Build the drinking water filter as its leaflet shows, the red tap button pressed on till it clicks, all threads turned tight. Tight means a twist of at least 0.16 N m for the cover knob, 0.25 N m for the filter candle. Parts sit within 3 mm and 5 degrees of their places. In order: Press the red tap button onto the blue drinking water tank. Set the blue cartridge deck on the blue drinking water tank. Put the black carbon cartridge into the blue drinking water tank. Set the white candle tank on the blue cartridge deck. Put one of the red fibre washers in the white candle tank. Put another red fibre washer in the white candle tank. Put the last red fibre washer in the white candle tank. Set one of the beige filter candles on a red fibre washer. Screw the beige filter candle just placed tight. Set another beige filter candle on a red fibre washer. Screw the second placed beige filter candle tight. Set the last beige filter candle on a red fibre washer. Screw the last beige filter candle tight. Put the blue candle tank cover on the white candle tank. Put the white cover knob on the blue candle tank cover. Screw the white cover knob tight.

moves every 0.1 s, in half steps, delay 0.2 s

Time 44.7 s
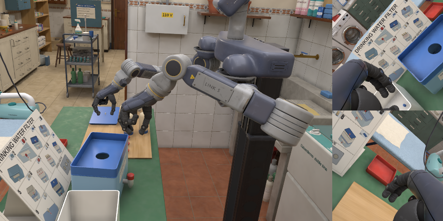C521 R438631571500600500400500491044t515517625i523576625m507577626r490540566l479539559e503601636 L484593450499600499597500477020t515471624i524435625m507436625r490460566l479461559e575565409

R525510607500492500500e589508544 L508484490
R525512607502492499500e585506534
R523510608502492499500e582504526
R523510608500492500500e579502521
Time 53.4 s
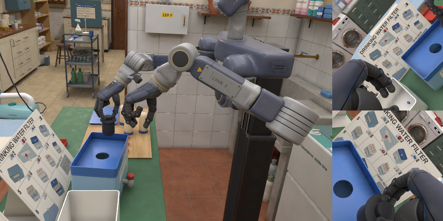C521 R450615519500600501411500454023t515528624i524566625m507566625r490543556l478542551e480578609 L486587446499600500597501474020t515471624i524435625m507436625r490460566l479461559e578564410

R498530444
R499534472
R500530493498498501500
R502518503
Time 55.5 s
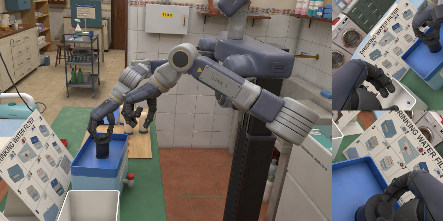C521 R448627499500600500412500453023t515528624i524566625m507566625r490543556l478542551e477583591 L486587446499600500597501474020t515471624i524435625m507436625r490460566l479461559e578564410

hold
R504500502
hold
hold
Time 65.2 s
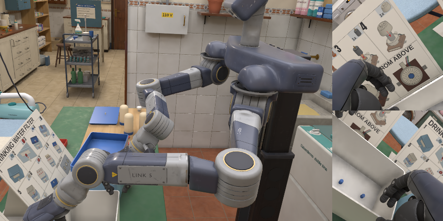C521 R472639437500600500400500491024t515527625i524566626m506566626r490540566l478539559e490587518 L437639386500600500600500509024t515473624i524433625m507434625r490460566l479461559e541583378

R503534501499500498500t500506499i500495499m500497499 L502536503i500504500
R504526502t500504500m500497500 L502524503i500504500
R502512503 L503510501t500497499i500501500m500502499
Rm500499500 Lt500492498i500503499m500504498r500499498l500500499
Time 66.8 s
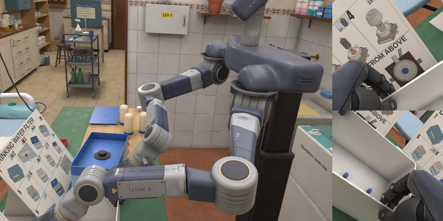C521 R472650437501600500400501492000t515541624i524554625m506554625r490540565l479539558e492592518 L437649386500600500600500508000t515460624i524446626m506446626r490459566l479461559e541589379

Rr500500497l501501498 Li497510496r500500497
Rr500500497l501501498 Lr500500497l500500498
Lr500500497l500500498
Rr500501497l500500498
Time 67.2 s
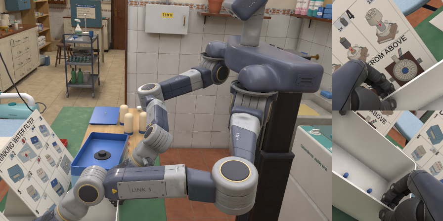C521 R472650436501600500400501492000t515541624i523554625m506554625r490540561l479539555e492592518 L437649386500600500600500508000t515459624i524447626m507447625r490459562l479460556e541589379

Lr500499497l500499498
hold
Rr499501499l500501499 L503496505
L503494508r499499499l500499499
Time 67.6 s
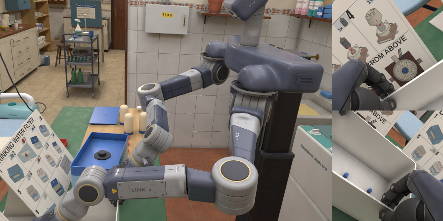C521 R472650436501600500400501492000t515541624i523554625m506554625r491541558l479540552e492592518 L437649386500600500600500508000t515459624i523447626m506447625r491459558l479460553e541589379

hold
Ri499491496r500501499l500501499
Lr500499499l500499499
hold
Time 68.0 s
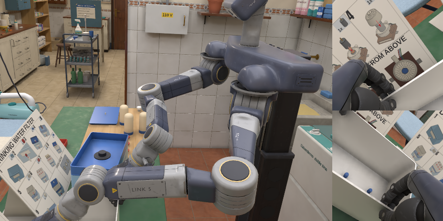C521 R472650437501600500400501492000t515541624i523554625m506554625r490541557l479541552e492592518 L437649386500600499600500508000t515459624i523447626m506447625r490458557l479459552e541589379

R501494502 L503492505
R501488502 L503486505e494488499
R501476502 L503474505
R503458501 L503458505
R503440501 L503440505
R503422501e492462495 L503422505
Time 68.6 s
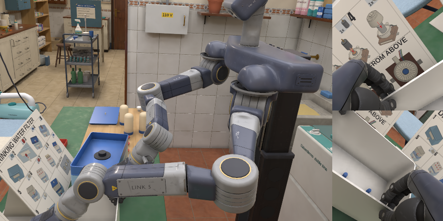C521 R472648437501600500400501492000t515541624i524554625m506554625r490542556l478542551e492591518 L437647386500600499600500508000t515459624i523447626m506447625r490457556l478458551e541587379

R501408502e491450494 L501408506
R501398502 L503400505
R501394502 L503396505e492444498
R501392502t504520492r500501500 L503394505
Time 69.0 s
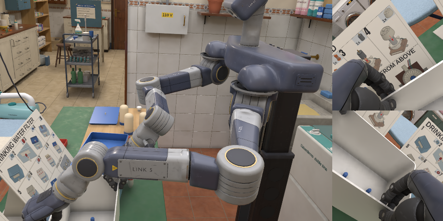C521 R472633437501600500400501492000t515541624i524554625m506554625r490542556l478542551e490584518 L437632386500600499600501508000t514459624i523447626m506446625r490457556l478458551e541580377

R503394501 L503396505
R503402501 L503404505
R503416501e507450489 L503420505e490460506
R501440502e506458491 L501442506e490468506
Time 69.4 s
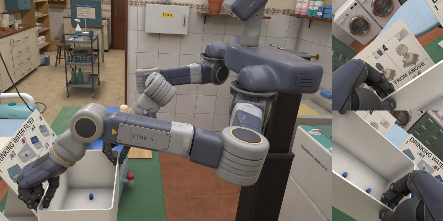C521 R472613437501600500400501492000t515541624i524553625m506554625r490543556l478542551e489573516 L437612386500600499600501508000t514459624i523446626m506446625r490457556l478458551e541568377

R500462500 L503464505
R500482500 L503484505
hold
hold
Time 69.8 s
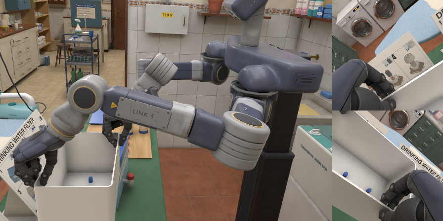C521 R472598437501600500400501492000t515541624i524553625m506554625r490543556l478542551e490566515 L437597386499600499600501508000t514459624i523446626m506446625r490457556l478458551e539562378

R503494501
L503496505
R503486501e502490496 L503488505e494492501
R501474502e502478496 L503476505e496478500
R501462502e502466496 L503464505e496468500
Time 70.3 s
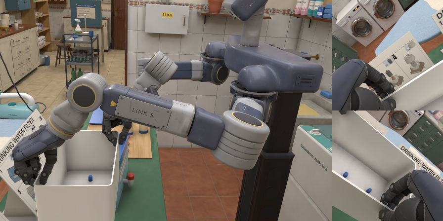C521 R472597437501600500400501492000t515541624i524553625m506554625r490543556l478542551e490565515 L437597386500600500600500508000t514459624i523446626m506446625r490457556l478458551e539562378

R503454501e502456496 L506456506e496460500
R503444501e504450495 L504446507e492454503
R501440502e504450495 L503442505e493454504
R501452502e504462495 L503454505e492464503
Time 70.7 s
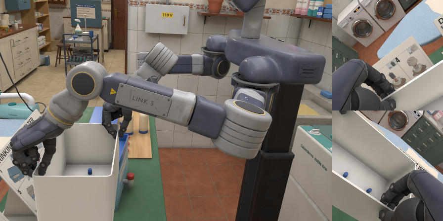C521 R472590437501600500400501492000t515541624i524553625m506554625r490543556l478542551e490558515 L437589386500600499600500508000t514459624i523446626m506446625r490457556l478458551e539554378

R503462501e502466496 L503464505e494470501
R503464501e502466496 L503466505e496468500
R501458502e502462496 L503462505e494464501
R501458502e502462496 L503462505e494466501
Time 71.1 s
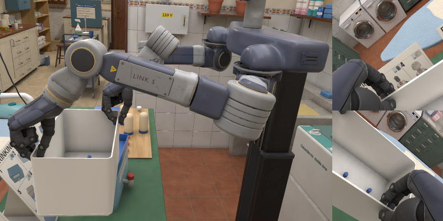C521 R472580437501600500400501492000t515541624i524553625m506554625r490543556l478542551e491549515 L437579386500600499600500508000t514459624i523446626m506446625r490457556l478458551e539545378

R503460501e502462496 L503462505e494466501
R503460501e502462496 L503462505e494464501
R503458501e502462496 L503460505e496464500
R503456501e502460496 L503458505e496462500
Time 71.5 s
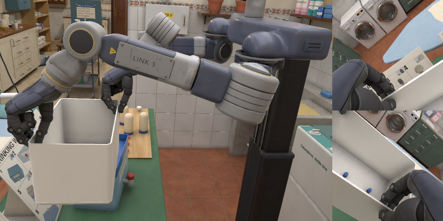C521 R472572437501600500400501492000t515541624i524553625m506554625r490543556l478542551e490541515 L437571386500600499600500508000t514459624i523446626m506446625r490457556l478458551e539537378

R503452501t504521491i498492497m499492497e502456496 L504456507e496460500
R502450503e502454496 L506452506e494458501
R502454503e502458496 L505456504e494460501
R503464501e502462496 L503464505e496464500
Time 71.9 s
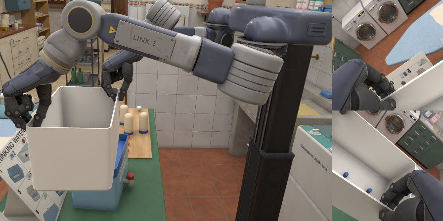C521 R472563437501600500400501492000t515541624i524553625m506554625r490543556l478542551e490532515 L436562386500600499600500508000t514459624i523446626m506446625r490457556l478458551e539528378

R503474501e501470497 L503476505e496472500
R501486502 L503488505
hold
hold
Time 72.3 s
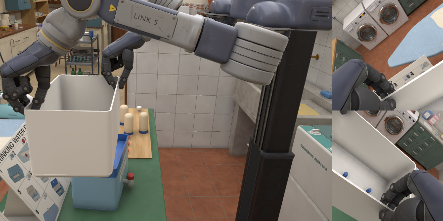C521 R472556437501600500400501492000t515541624i523554625m506554625r490543556l478542551e490524515 L437555386500600499600500508000t514459624i523446626m506446625r490457556l478458551e539520378

hold
hold
R502500515 L504502518
R502508529 L501510535500502500500
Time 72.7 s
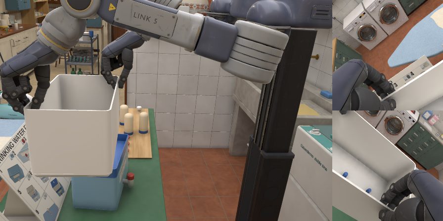C521 R472556437501600500400501492000t515541624i523554625m506554625r490543556l478542551e490524515 L436555386500600500600500508000t514459624i523446626m506446625r490457556l478458551e539520378

R498520553500504500500 L496524561
R494530574 L493534582500504500500e475510509
R494538589498504501500 L490540598e468506513
R494542593498504501500 L489542603500504500500e463510516
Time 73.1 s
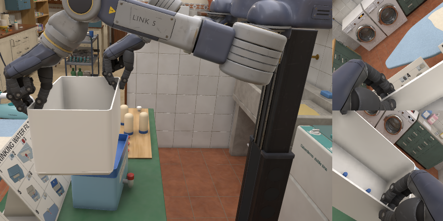C521 R472558442501600500400501493000t515541624i523554625m506554625r490543556l478542551e487526521 L436558393500600499600500507000t514459624i523446626m506446625r490457556l478458551e538521378

R496542595500504500500 L492542604500506500500e458514519
R496540592500504500500 L494542603e457512522
R498542591500504500500e493530587 L493544601503504501500e450512526
R496544592500504500500e500530590 L492544604503504501500e446514531
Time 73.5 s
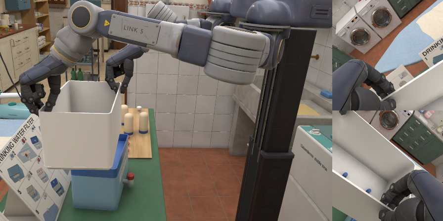C521 R469568462500600500400500495000t515541624i523553625m506554625r490543556l478542551e482534539 L433567413500600499600500504000t514459624i523446626m506446625r490457556l478458551e531522381

R494542593500504500500e508530592 L492544604500504500500
R494542593500504500500e515532592 L492544604500504500500
R494542593500504500500e522530592 L491544607500506500500
R496542592500504500500e529526592 L493544606
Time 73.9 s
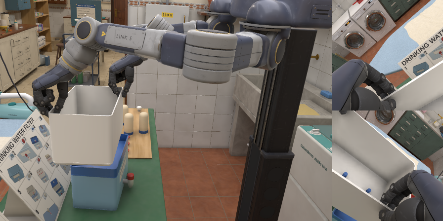C521 R468578482500600500400500498000t515541624i523553625m506554625r490543556l478542551e481541559 L430577434500600499600500502000t514459624i523446626m506446625r490457556l478458551e520525388

R496542592500504500500 L493544606501504502500
R496540592500504500500 L494544603501504502500
R496538588500504500500e552520588 L495542598502506499500
R497536578500504500500e550510577 L494538589t504482492i498511495
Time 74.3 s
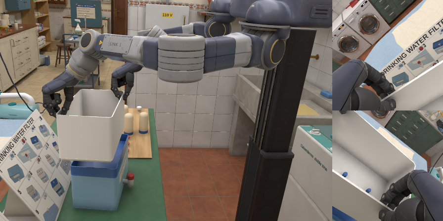C521 R467588502500600500400500501000t515541624i523553625m506554625r490543556l478542551e488548580 L427587456500600499600500499000t514459624i523446626m506446625r490457556l478458551e509529398

R497526556 L497528568501504502500
R498514534 L500518545
R501506513 L502508522
hold
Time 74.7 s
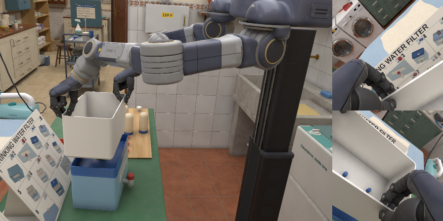C521 R465596519501600500400501504000t515541624i523553625m506553625r490543556l478542551e498551596 L424595473500600499600500496000t515459624i524446625m506446625r490457556l478458551e500534410

R501496494
hold
L507500503
R503502498m500492495 L509506504
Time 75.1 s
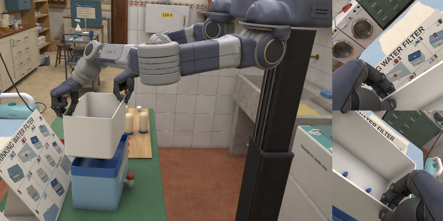C521 R465598521501600500400501504000t515541624i523553625m506553625r490543556l478542551e500552598 L424596476500600499600500495000t515459624i524447625m506446625r490457556l478458551e499535412

R507512496 L513514501e500502500
R511522491 L517524497
R511528488 L519530493502498499500
R510526489 L517530494
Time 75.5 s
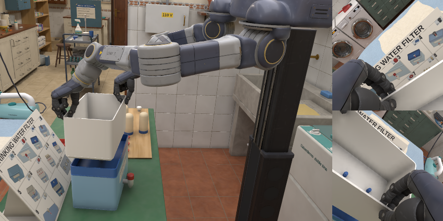C521 R466599521501600500400501504000t515541624i523553625m506553625r490543556l478542551e501553598 L425598476500600499600500495000t515459624i524446625m506446625r490457556l478458551e500535412

R507522493498498501500 L513526499
R504518495 L509522504
R501516497 L506518506
R499512498e498500497 L506514506
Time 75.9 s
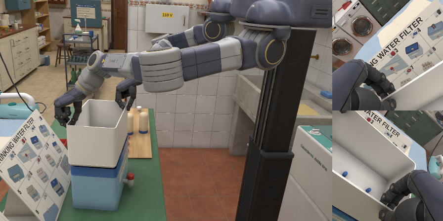C521 R468605520501600500400501503000t515541624i523553625m506553625r490543556l478542551e502556598 L427604474500600500600500497000t515459624i524446625m506446625r490457556l478458551e501538410

R499508498 L507512503
L505514504
hold
hold
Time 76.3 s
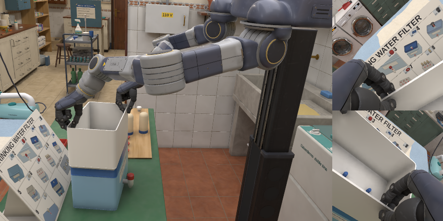C521 R468607520500600500400500503000t515541624i523553625m506553624r490543556l478542551e502557598 L427606474499600500600501497000t515459624i524447625m506446625r490457556l478458551e501540411

L505510504
R496504498 L504508502
R495500496 L501506502
R495498496 L501502502500500500500
R499498494 L504502500
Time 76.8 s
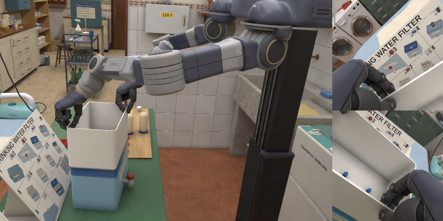C521 R468607520501600500400501503000t515540624i523553625m506553624r490543556l478542551e502557598 L427606474500600500600500496000t515459624i524447625m506447625r490457556l478458551e501540411

R503498493 L509502499
R507498496 L513502501
R508498497 L514504503
R507500500 L513504509e498496504
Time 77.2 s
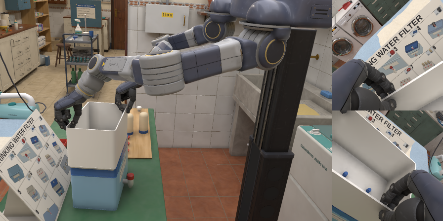C521 R467607519501600500400501503000t515540624i523553625m506553624r490543556l478542551e501557597 L427606473499600499600500497000t515459624i524447625m506447625r490457556l478458551e501540410

R503500505 L509504511
R498500504 L505506511
R494500501 L500506507
R493502497 L498506504
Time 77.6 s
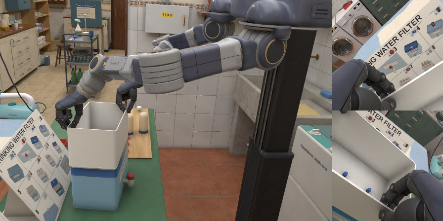C521 R468607520501600500400501503000t515540624i523553625m506553624r490543556l478542551e502557598 L427606474499600499600501497000t515459624i524447625m506447625r490457556l478458551e501539411

R493502493 L500506500
R497504492 L503508498
R500504493 L506510499
R501506494 L508512502
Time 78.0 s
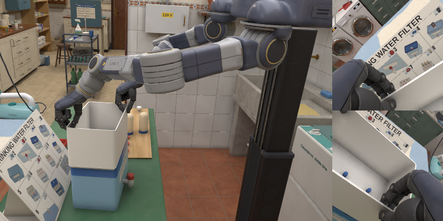C521 R467607520501600500400501503000t515540624i523553625m506553624r490543556l478542551e502557598 L427606474499600499600501497000t515459624i524447625m506447625r490457556l478458551e501539411

R502508496
Rt505522491i499493498m499493497 L507512503
hold
hold
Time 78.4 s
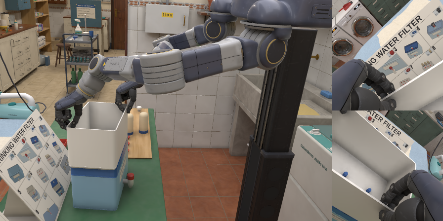C521 R467608520500600500400500503000t515540624i524553625m506553624r490543556l478542551e502557598 L427606474499600499600501497000t515459624i524447625m506447625r490457556l478458551e501539411

R501486494500500500500 L507492503
R501466494e486482492 L506470501501502497500
R500450493501500502500e481474493 L503452501
R505448492 L507450500
R506466494 L508468502501502502500
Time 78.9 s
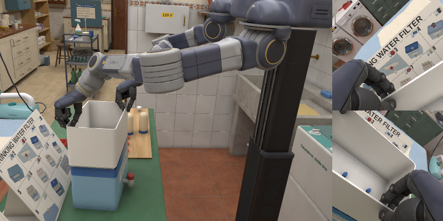C521 R467605520501600500400501504000t515540624i524553626m506553625r490543556l478542551e501556597 L427603474500600499600500497000t515459624i524447625m506447625r490457556l478458551e501538410

R504486495
Lt503482493i497512495
hold
R499498498t505522491i497492496
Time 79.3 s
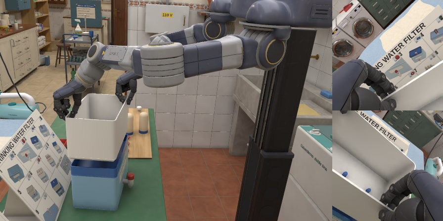C521 R468598519500600500400500504000t515540624i524553626m506553625r490543556l478542551e499553596 L427597473499600499600501496000t515459624i524447625m506447625r490457556l478458551e501535409

R501504502 L505506508
R501510506 L507512512
R501518509 L507522515
R500526512 L506530517e492512517
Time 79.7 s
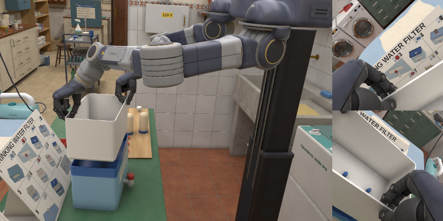C521 R467599519501600500400500504000t515541624i523553625m506554625r490543556l478542551e499553597 L426597474499600500600500496000t515459624i524447625m506447625r490457556l478458551e501535409

R501528509 L507530515502500499500
R500522504 L505524511
R500518500 L506522506
R501516497 L507520503
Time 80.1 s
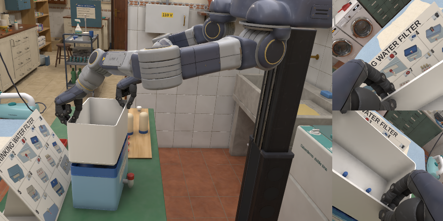C521 R468604522501600501400500503000t515541624i523553625m506554625r490543556l478542551e503555599 L427603476500600500600500496000t515459624i524447625m506447625r490457556l478458551e500537412

R501510497e499500498 L507514503
R499506498e496496498 L505510504
R499506498
hold
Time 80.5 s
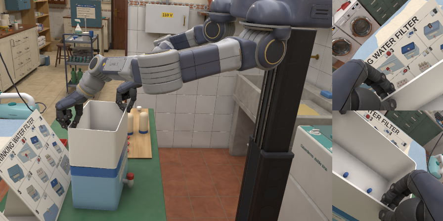C521 R468608522500600500400500504000t515540624i523553625m506553625r490543556l478542551e504557600 L427607476500600500600500496000t515459624i524447625m506447625r490457556l478458551e500540412

hold
Rt504517494i499494498m500495498 Lt502486495i497509496m500508496
R503506498500502500500t501506498i500498499m500498499 L506500506500502500500t501495499i499503499m500503499
Rt500499500i500501500m500501500 Lt500501500i500499500m500499500
R502506499499500498500t500498500i500502500m500502500 Lt500502500i501498500m500498500
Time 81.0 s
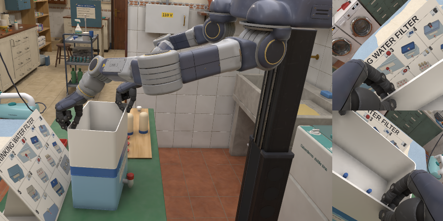C521 R467608522500600500400500503000t514540624i523553625m506553625r490543556l478542551e503556600 L427607476500600500600500496000t515459624i524447625m506447625r490457556l478458551e500540412

R502504499t500497500i500503500m500503500 Lt500503500i500497500m499497500
Rt501497500i500504500m500504500 Lt500504500i500496500m499496500
Rt501491499i500508500m500508500r500500503l500498504 Lt500508500i500491500m500491500r500500503l501502503
Rr500499504l500499503 Li500493500m500493500r500501504l501503504
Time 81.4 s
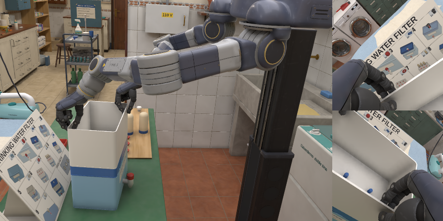C521 R467609522500600500400500504003t514537625i523555625m506556625r490543556l478542551e503557599 L427607477500600500600500495003t514462624i525444626m506444626r490457556l478458551e500540413

R503492498t500495500i501505500r500498507l501498505 L503492498t501505500r500502507l500501503
R503482498m500502500l500500503 L502480499l500501502
R503464501r500500503l500500503 L501460497r500499503l500500502
R502450503t500496500i500505500m500505500r500500502l500500502 L506442494r500500502e503468489
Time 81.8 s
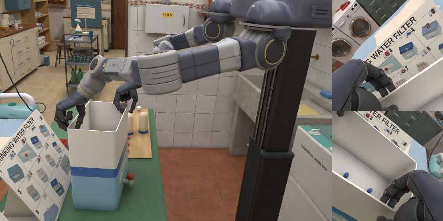C521 R467608522500600500400500504019t515529624i523563625m506563625r490541561l478540555e503557599 L427607477500600500600500495019t515469624i524436626m506436626r490459561l478460554e500540413

R501446513t500489500i500511501m500511501r500500502 L518432484500502500500r500500502l500500502e508460479
R499454529l500500501 L531432471500506500500e521464461
R495476553i500506500r500499501l500500501 L551446449500506500500r500501501l500500502e541470437
R490500575 L566458433500506500500r500501501e557476425
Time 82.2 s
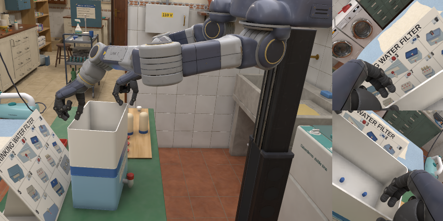C521 R467599523500600500400500504029t515525624i524569625m506569625r490541565l478540558e502553600 L428596476500600500600500495020t515470624i524435626m506436626r490459565l478460557e501534409

R488518590 L575466425502508499500e571482421
R487526596l501499501 L577468423502508499500l501500501e580480424
R486528598e591490552 L577470423501506497500
R485530597e588490542 L576470422499506498500
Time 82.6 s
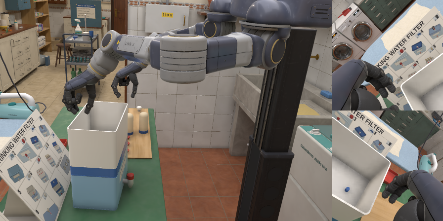C521 R464598538501600500400501504042t515518624i524575625m506575626r490540566l478540559e516550613 L441586462499600500599501490020t515470624i524435626m506435626r490460566l478460559e513528394

R487540586e574500527 L576470422499508498500
R491552569e554508515 L576472422501508497500l500501500
R494568544e534524502 L576470422502508499500
R497584521e522542493 L576470422502508499500
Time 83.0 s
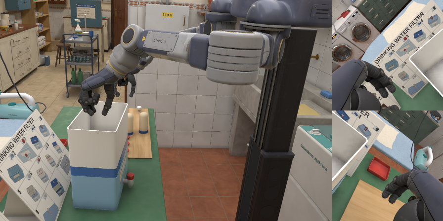C521 R461605559501600500400501504042t515518624i524575625m506575626r490540566l479539560e534549622 L458579445499600500599501484020t515470624i524435626m506435626r490460566l479460559e535523379

R500594507e511552484 L576470422500506500500
R501600502499500503500e511558479 L576470422499506498500
R503602501e510558475 L574470426501508497500
R503602501e507558470 L566474433502506499500
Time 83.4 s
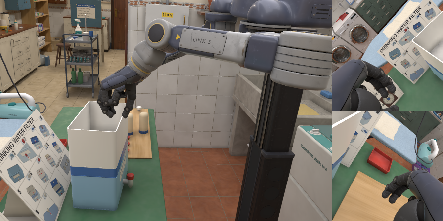C521 R459620566501600500400501504042t515518624i524575625m506575626r490540566l479539560e540556621 L473573430500600501598500480020t515470624i524435626m506435626r490460566l479461559e563522373

R502602499e505556466 L549480450502504499500e570524513
R502602499e504556465 L532488468
R500596500 L514494484499502498500
R500586500
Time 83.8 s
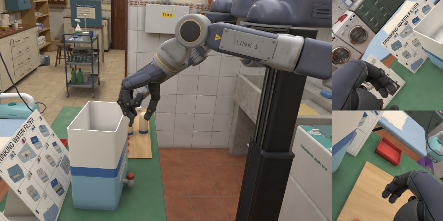C521 R459643566500600500400500504042t515518624i524575625m506575626r490540566l479539560e542569615 L488567415500600501597500476020t515470624i524435626m506435626r490460566l479461559e585525376

R501562502 L500498500500500500500
R503538501
R503516501
hold
